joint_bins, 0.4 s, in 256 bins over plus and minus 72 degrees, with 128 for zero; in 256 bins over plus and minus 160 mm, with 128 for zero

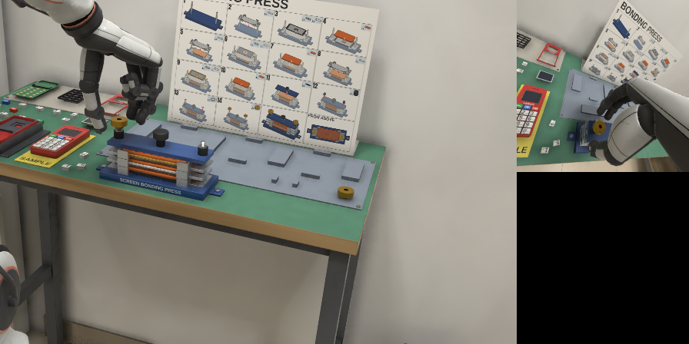R joints -17 -13 117 -46 57 38, 547 71 107, 1 -2 -100, 93 -37 2, 58, tips 21 27 176, 34 106 178, 9 106 178, -14 58 91, -31 56 81. Torso joints 309. Base. Camera -388 -464 523, 87 25 -43, 32 -94 9

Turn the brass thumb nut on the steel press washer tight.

131 130 126 132 126 125 108 128 128 128 128 128 128 128 128 128 128 128 129 129 128 130 128 128 128 128
